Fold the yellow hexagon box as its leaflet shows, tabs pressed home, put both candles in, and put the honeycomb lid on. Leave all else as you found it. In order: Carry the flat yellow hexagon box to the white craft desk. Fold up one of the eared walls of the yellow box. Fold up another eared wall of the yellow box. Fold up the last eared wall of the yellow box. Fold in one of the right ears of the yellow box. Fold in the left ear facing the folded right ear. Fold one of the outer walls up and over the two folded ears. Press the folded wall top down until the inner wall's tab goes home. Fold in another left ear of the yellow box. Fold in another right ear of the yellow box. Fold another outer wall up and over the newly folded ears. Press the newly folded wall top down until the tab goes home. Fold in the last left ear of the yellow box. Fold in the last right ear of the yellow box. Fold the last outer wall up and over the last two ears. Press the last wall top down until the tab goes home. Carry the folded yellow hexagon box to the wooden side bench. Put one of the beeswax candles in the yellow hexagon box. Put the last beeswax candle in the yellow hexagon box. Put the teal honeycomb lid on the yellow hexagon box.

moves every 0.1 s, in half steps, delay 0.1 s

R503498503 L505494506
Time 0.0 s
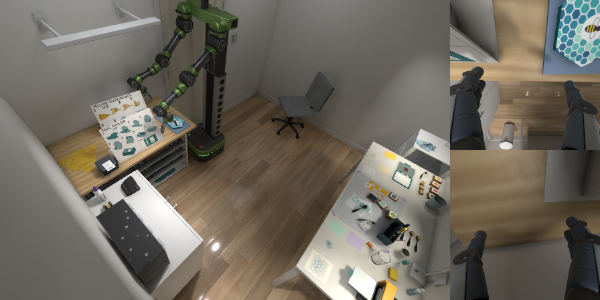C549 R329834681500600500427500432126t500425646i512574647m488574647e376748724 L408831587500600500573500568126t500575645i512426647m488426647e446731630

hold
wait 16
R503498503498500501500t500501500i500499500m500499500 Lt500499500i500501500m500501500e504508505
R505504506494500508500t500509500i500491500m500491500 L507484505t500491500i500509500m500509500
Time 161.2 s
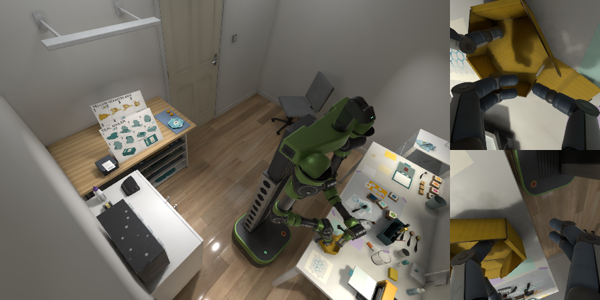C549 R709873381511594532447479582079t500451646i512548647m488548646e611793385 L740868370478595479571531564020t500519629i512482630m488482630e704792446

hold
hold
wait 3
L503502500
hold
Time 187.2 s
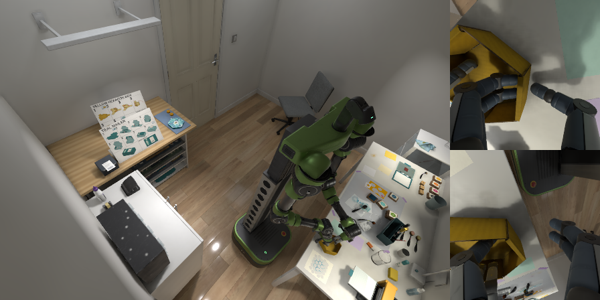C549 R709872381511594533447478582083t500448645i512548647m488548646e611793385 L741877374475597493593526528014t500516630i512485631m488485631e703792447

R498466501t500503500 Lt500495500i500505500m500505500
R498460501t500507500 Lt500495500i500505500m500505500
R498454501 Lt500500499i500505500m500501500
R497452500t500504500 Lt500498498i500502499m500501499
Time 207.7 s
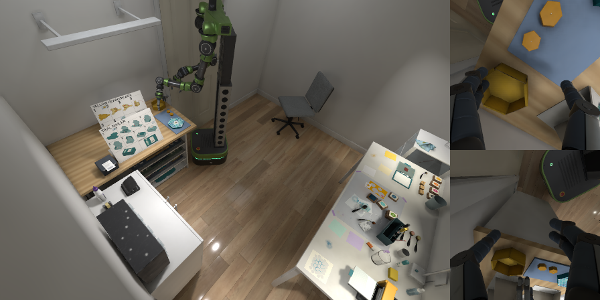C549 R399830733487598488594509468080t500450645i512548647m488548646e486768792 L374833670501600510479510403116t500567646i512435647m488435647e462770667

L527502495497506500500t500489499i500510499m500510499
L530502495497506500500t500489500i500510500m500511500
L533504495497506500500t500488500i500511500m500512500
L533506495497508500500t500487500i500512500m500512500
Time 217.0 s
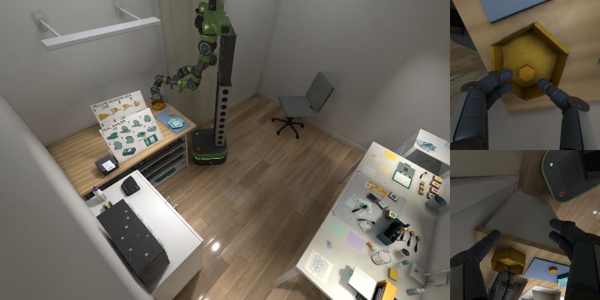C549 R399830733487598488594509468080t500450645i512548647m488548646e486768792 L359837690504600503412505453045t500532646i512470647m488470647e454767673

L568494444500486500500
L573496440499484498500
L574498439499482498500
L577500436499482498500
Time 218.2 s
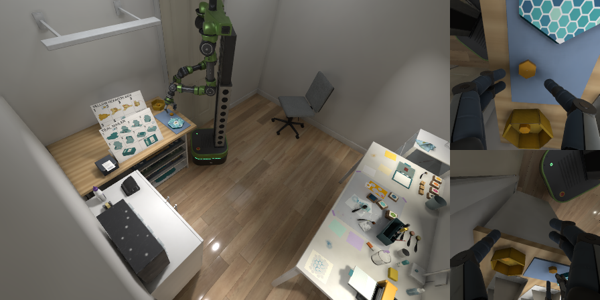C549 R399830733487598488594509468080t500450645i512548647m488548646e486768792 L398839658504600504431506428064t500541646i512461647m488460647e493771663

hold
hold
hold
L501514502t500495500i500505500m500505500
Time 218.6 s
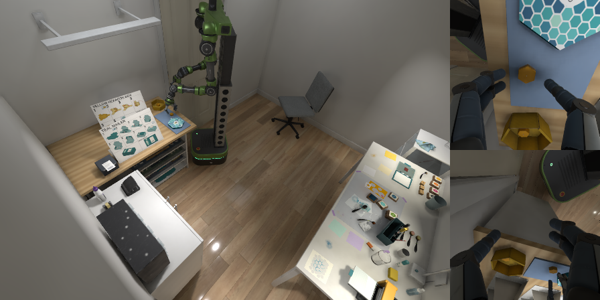C549 R399830733487598488594509468080t500450645i512548647m488548646e486768792 L399840657504600504431506428064t500541646i512461647m488460647e494771663

L501528502500500503500
L501538502t500495500i500505500m500505500
L501536502t500495500i500505500m500505500
L500528500t500495500i500506500m500505500
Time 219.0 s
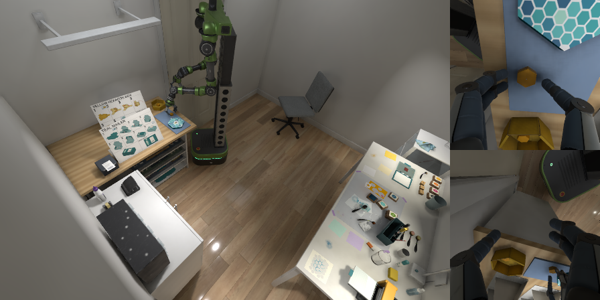C549 R399830733487598488594509468080t500450645i512548647m488548646e486768792 L399845657503600504431505428054t500536646i512465647m488465647e494771663

L502518499t500495500i500506500m500505500
L502510499t500495500i500506500m500505500
L503504500t500495500i500506500m500506500
Lt500495500i500506500m500506500
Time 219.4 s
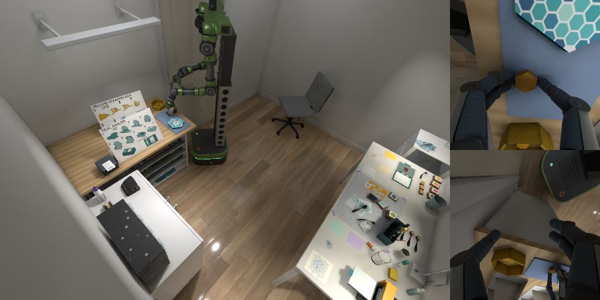C549 R399830733487598488594509468080t500450645i512548647m488548646e486768792 L398848657503600504431505428042t500531646i512472647m488471647e493771663

Lt500494500i500506500m500506500
Lt500494500i500506500m500506500
Lt500494500i500506500m500506500
Lt500497500i500503500m500506500
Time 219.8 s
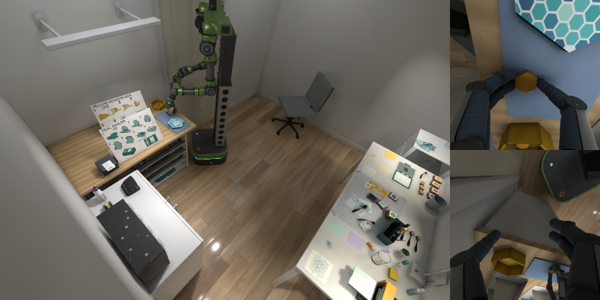C549 R399830733487598488594509468080t500450645i512548647m488548646e486768792 L399848657503600503431504428031t500526646i512478647m488478647e493771663

L503500500t500497499i500503499m500502499
L501494502t500493498i500505498m500503498
L501488502t500490497i500507498m500505498
L501486502t500489497i500508498m500507498
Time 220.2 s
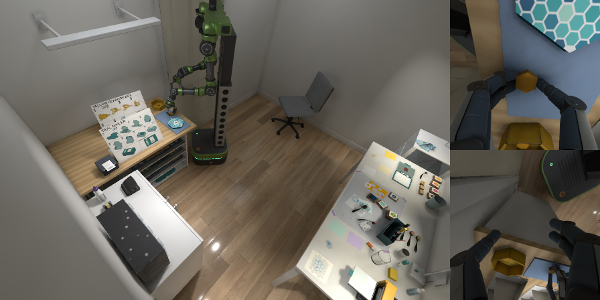C549 R399830733487598488594509468080t500450645i512548647m488548646e486768792 L399848657503600504431505428029t500526646i512480647m488479647e493771663

hold
Lt500492498i500507498m500506499
Lt500494498i500506498m500505499
hold
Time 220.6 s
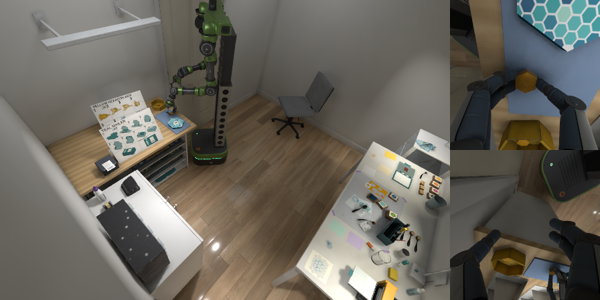C549 R399830733487598488594509468080t500450645i512548647m488548646e486768792 L399847657503600504431505428029t500525646i512480647m488479647e493771663

L502496499
L500480500
L495462504500502500500
L474448519500508500500
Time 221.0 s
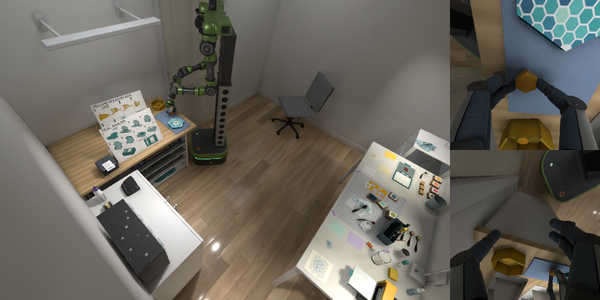C549 R399830733487598488594509468080t500450645i512548647m488548646e486768792 L398845657503600504431505428029t500525645i512480647m488479647e493771663

L446444538500514500500
L410452564502524499500
L385464580502530499500
L379480583500532500500
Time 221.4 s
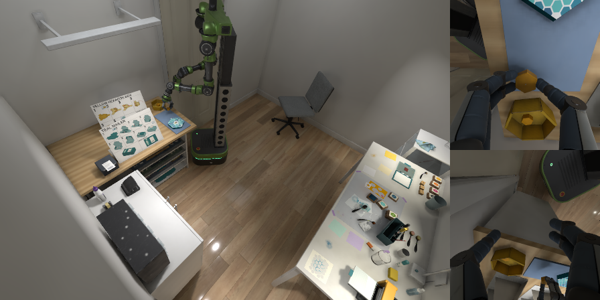C549 R399830733487598488594509468080t500450645i512548647m488548646e486768792 L388836665504600503424505435029t500525645i512480647m488479647e487772663

L389492577500530500500
L408502565500526500500t500492498i500507498m500506498
L425508554501520502500t500491498m500507498
L449516539501514502500i500508498
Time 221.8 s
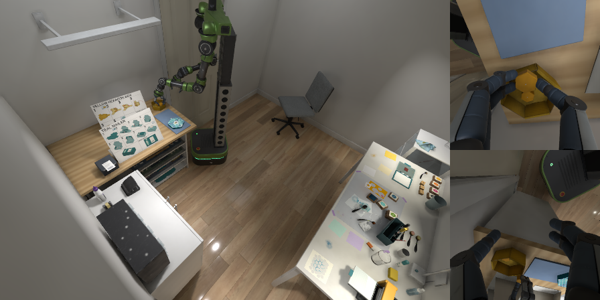C549 R399830733487598488594509468080t500450645i512548647m488548646e486768792 L368835678505600502414506450029t500525645i512480647m488479647e467770667

L467520526501510502500
L482514513t500492498i500507498m500506498
L493506504t500494499i500506498m500505499
hold
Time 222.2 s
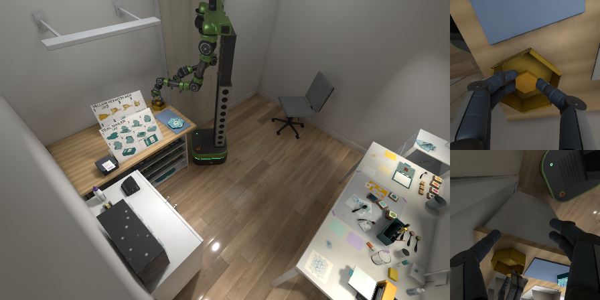C549 R399830733487598488594509468080t500450645i512548647m488548646e486768792 L362838682505600502411506455029t500525645i512480647m488479647e458768670

hold
Lt500493498
hold
hold
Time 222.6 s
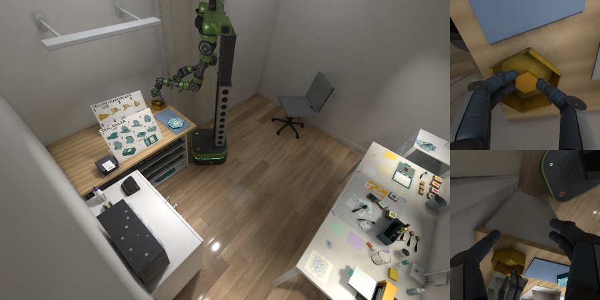C549 R399830733487598488594509468080t500450645i512548647m488548646e486768792 L362838682505600503411505455029t500525646i512480647m488479647e458768670

L503506500
L504516502498502501500
L504528502
L503536503
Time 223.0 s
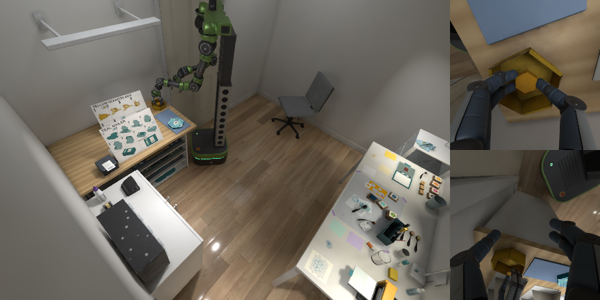C549 R399830733487598488594509468080t500450645i512548647m488548646e486768792 L362840682504600502411505455029t500525646i512480647m488479647e458768670

L501538502
L502538499
L502532499
L503526500
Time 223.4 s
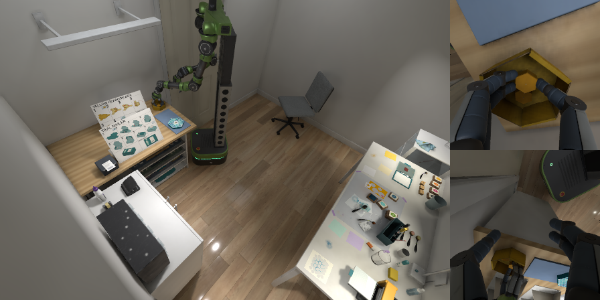C549 R399830733487598488594509468080t500450645i512548647m488548646e486768792 L362847683504600502411505455029t500525646i512480647m488479647e457768670

L503518500
L503510500
hold
hold
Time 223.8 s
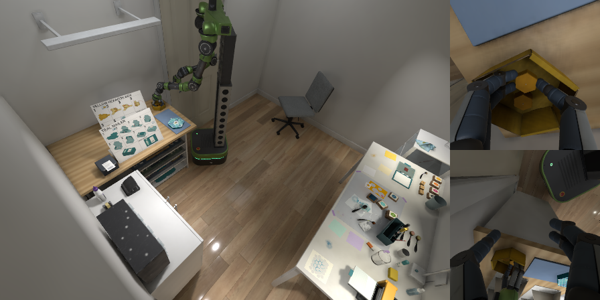C549 R399830733487598488594509468080t500450645i512548647m488548646e486768792 L362850683504600502411505455029t500525646i512480647m488479647e456768670

L502498499t500495499i500504499m500504499
Lt500498500i500502500m500501500
L502496499t500501500i500499500m500499500
L503492500t500502500i500498500m500498500
L503486500t500503500i500497500m500497500
L503478500t500503500i500497500m500497500
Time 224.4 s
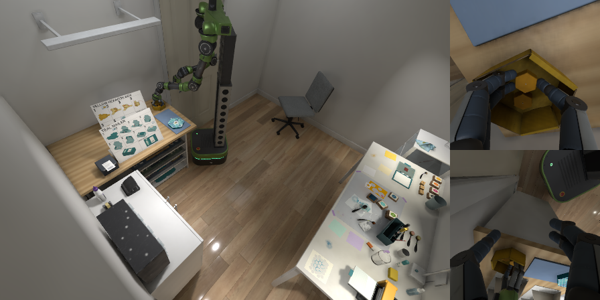C549 R399830733487598488594509468080t500450645i512548647m488548646e486768792 L362849683504600502411505455033t500527646i512478647m488477647e456768670

L503466500t500501500i500495500m500496500
L503456500t500499500
L503448500i500498499
L500446500
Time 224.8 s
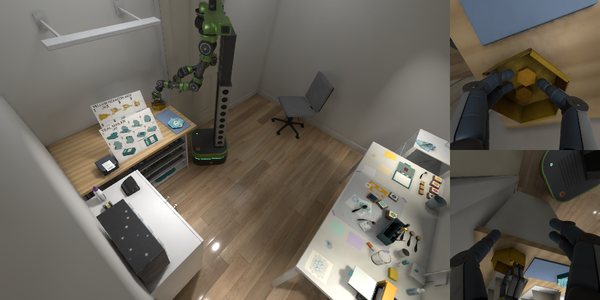C549 R399830733487598488594509468080t500450645i512548647m488548646e486768792 L362843683504600502411505455038t500528646i512473647m488474647e457768670

L500444500
L502446499
L503462500
hold
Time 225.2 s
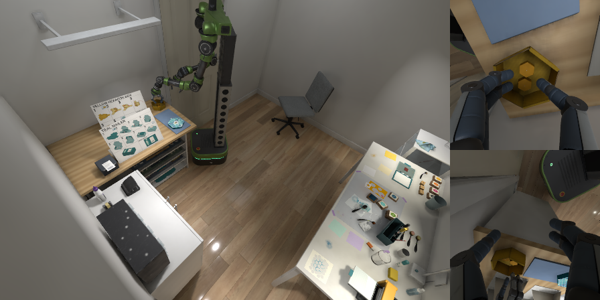C549 R399830733487598488594509468080t500450645i512548647m488548646e486768792 L362834683504600502411504455037t500528646i512473646m488473647e459769670

hold
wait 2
Lt500512502i500489503m500489502
Lt500536500i500464501m500463500
Lt500558491i500443492m500447493
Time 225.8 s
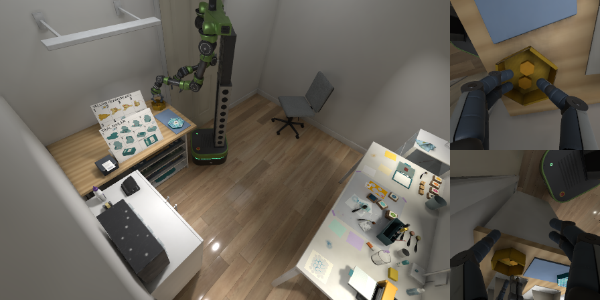C549 R399830733487598488594509468080t500450645i512548647m488548646e486768792 L362833683504600502411505455042t500530646i512471647m488471648e459769670

Lt500557483i500443484m500446485
Lt500542480i500458481m500457481
Li500476486m500474485
Li500489492
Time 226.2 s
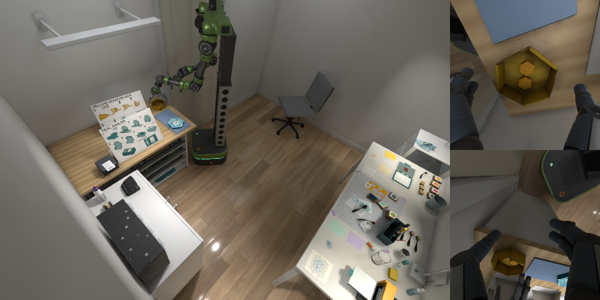C549 R399830733487598488594509468080t500450645i512548647m488548646e486768792 L362833683504600502411505455126t500594634i512409637m488410637e459769670

hold
L505498496500498500500t500496502i500504502m500503502
L521498479500494500500t500488509i500513508m500513508
L543498455500490500500t500488509
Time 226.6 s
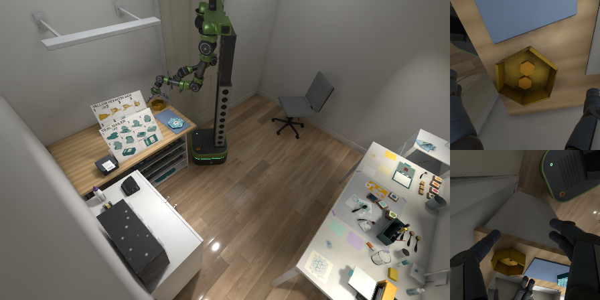C549 R399830733487598488594509468080t500450645i512548647m488548646e486768792 L362833683504600502411505455126t500602628i512399630m488399630e459769670

L568500426500486500500t500488508i500511507m500511507
L588500406500482503500i500508505m500508505
L603502390500478503500t500495503i500503502m500503502
L610504382498476501500t500493504i500504502m500504502
